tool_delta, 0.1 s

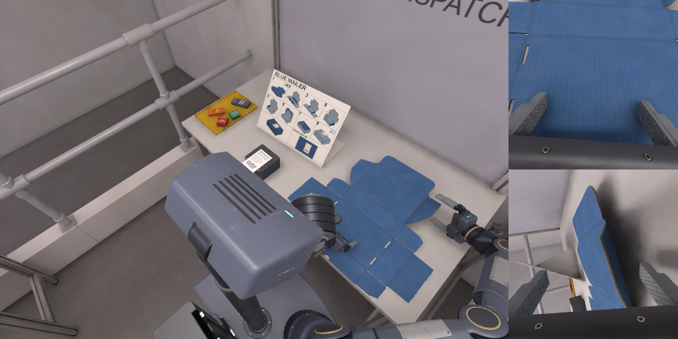R 584 948 476, -34 34 87, 12 94 -32, 110. L 242 1013 431, 59 68 44, 60 0 -80, 110. Base. Camera 1831, -7 80 59, 100 9 0

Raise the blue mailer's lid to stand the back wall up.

R494503526500500500500 L493500505500497500500 B500500500
